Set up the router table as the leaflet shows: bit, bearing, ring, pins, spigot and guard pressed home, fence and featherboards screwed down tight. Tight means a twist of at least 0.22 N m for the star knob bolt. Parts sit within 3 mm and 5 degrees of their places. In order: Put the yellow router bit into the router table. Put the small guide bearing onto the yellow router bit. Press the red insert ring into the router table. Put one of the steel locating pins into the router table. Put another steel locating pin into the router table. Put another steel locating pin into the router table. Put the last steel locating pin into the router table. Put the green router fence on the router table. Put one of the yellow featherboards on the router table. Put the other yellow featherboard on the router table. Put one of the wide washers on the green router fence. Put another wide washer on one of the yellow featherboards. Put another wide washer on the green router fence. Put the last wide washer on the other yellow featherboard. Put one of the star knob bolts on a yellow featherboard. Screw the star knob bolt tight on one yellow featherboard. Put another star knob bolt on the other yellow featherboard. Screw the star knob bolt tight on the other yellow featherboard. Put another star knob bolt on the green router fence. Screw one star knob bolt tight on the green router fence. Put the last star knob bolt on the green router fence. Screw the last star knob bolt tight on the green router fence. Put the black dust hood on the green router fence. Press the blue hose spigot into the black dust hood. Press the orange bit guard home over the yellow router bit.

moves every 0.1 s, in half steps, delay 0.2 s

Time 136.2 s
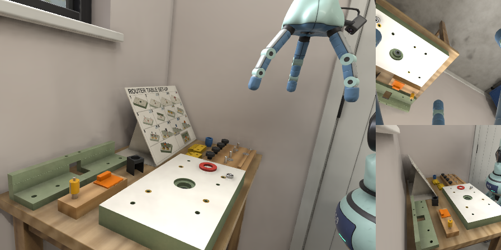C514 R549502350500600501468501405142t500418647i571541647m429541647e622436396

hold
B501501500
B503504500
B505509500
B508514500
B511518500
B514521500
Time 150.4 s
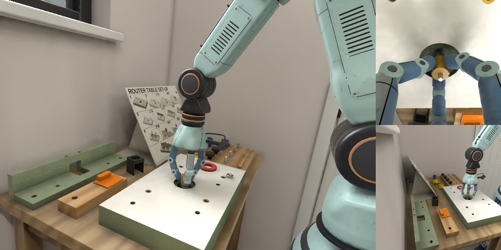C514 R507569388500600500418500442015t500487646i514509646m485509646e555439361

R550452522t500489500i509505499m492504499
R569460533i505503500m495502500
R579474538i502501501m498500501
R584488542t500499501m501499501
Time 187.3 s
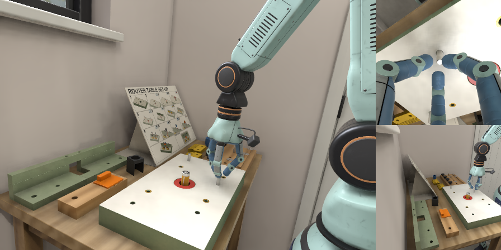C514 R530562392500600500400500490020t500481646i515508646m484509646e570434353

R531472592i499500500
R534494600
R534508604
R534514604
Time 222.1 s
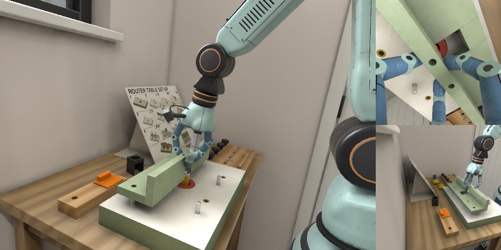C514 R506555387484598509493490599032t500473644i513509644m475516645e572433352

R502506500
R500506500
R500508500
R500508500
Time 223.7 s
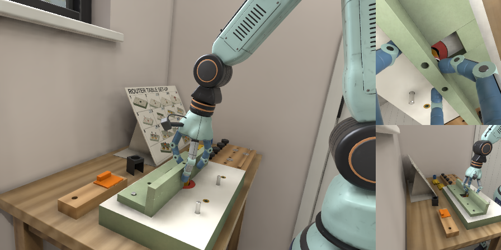C514 R505560388484598509493490599062t500443649i507504641m453523648e568434354

Rt500491498i535520506m490508499
R508500495500502498500t500484498i561536500m485510499
Ri566538495m486509499
R500500500t500495499i531518496m494504499
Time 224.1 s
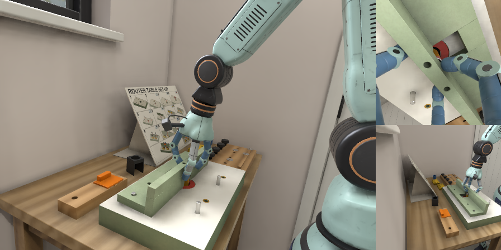C514 R506560387484598509494490599065t500449647i519511644m458524647e568434354

Rt500501500i499499501
Ri485491505
hold
hold
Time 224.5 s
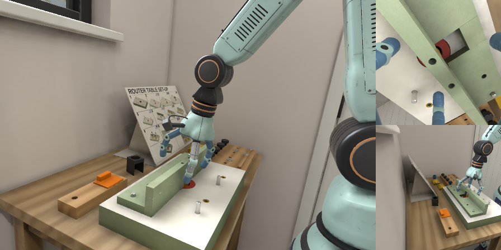C514 R506560387484598509494490599110t500441646i561535644m449530646e568434354

hold
R500480500t500501500i495497500m504498500
R500460504498498500500t500502500
R505450532498494500500t500503500
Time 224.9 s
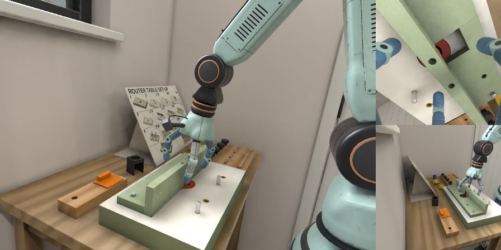C514 R506560387485598509494490599103t500441646i552530646m449530646e568434354

R507452562500488498500t500499500
R507468586500482496500t500505500i492495500m508495500
R508488598500476496500t500502500i499500500m500499500
R510500604500472496500t500506500i493496500m507496500
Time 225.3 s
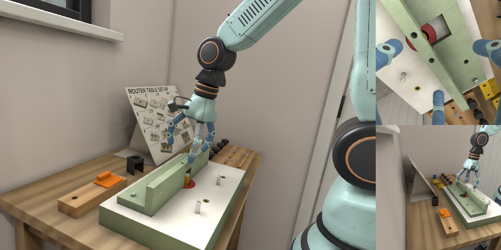C514 R507549396484599507487491599096t500443646i548527646m452528646e572433352

R510504606500468494500t500499500i503502500m497502500
R510506604500466494500m497502500
R510506604502464494500
R510506606502462494500
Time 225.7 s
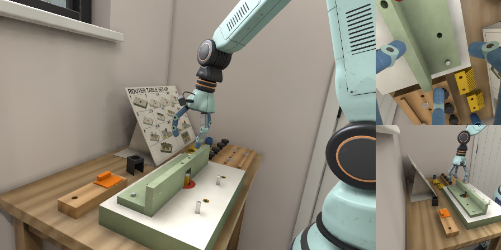C514 R509549419487599502466493594088t500446646i544525646m456526646e563436361

R508506602502462494500
R508506602504462494500
R510506602504462494500
R510506602504462494500
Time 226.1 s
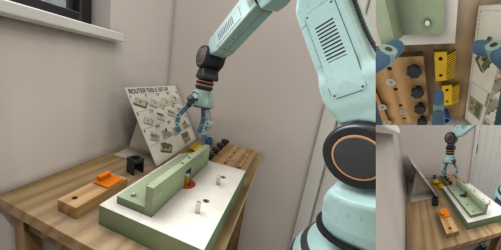C514 R512550442491600498440496580093t500445646i547527646m453528646e555443376

R510508602504464494500
R510510602504466494500
R508518600504468496500
R507536594504472496500
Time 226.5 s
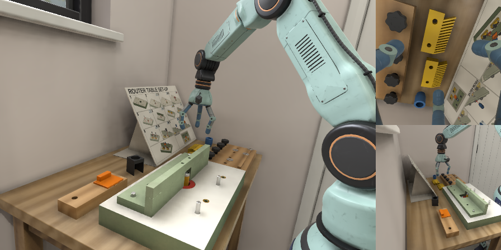C514 R514552464496600498420498560093t500445646i547527646m453528646e551452392

R508552582504476496500
R505564558504480498500
R503570536504486500500
R501556516
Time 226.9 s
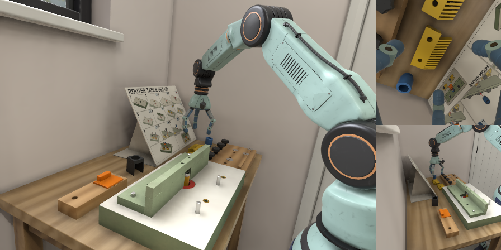C514 R516561484500600498409501541093t500445646i547527646m453528646e548466408

R500536506
R498516500502500500500
R500506498
hold
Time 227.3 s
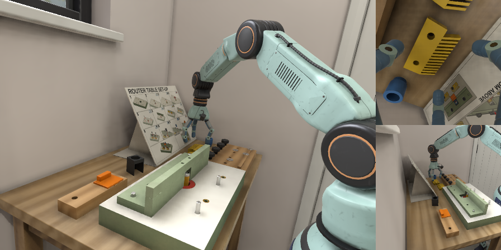C514 R517571487500600499407500537093t500445646i547527646m453528646e547473414

hold
R500514502
R500530502
R498538502
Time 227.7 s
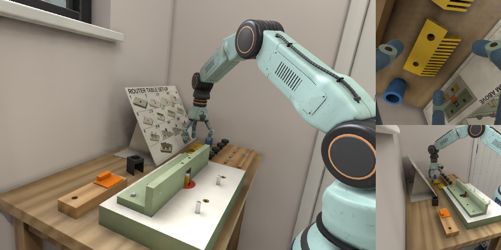C514 R517572487500600500407500537093t500445646i547527646m453528646e547473414

R498536502
R500528500
R500518500
R500508500
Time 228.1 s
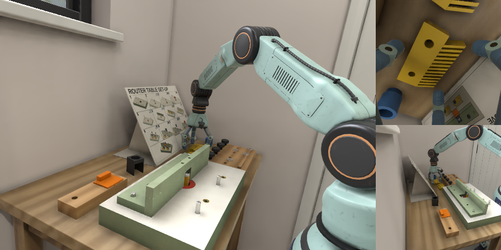C514 R516580487500600500407500537093t500445646i547527646m453528646e546477416

hold
hold
Rt500509500i494497500m506496500
hold
Rt500508500i494497500m506496500
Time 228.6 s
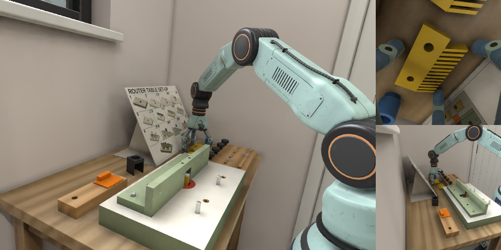C514 R517581487500600500407500537093t500445646i547527646m453528646e545478416

Rt500507500i495497500m505497500
Rt500506500i496497500m505497500
Rt500507500i496497500m505497500
Rt500507500i496496500m505497500
Rt500508499
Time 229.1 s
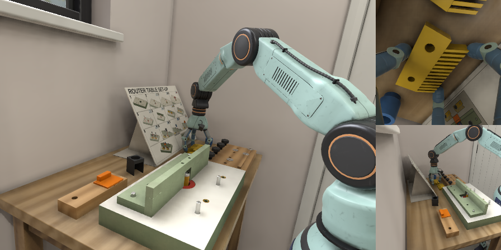C514 R517581487500600500407500537076t500455647i540524646m460524647e545478416

hold
Ri497497500m502496500
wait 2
R500490500
R500476498
R500456498
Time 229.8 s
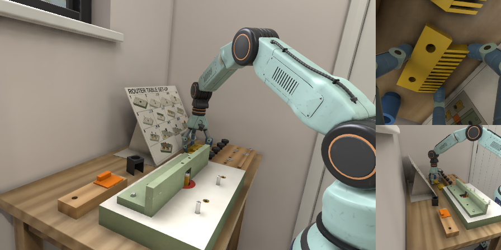C514 R517581487500600500407500537075t500456647i540525647m461524647e545478416

R500440494
R501424484
R500412472
R499414456
